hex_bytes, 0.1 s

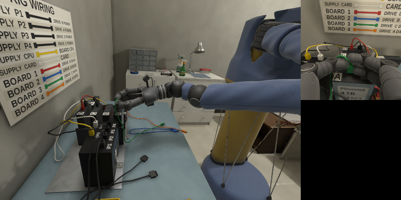R -125 242 499, -96 24 -13, -13 2 99, 1, tips 0 -15 158, 15 3 158, -15 14 160. Base. Camera 1231, 3 41 91, 100 -7 0

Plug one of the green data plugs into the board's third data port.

800800800800800800FFF800800800800800800800800800800800800
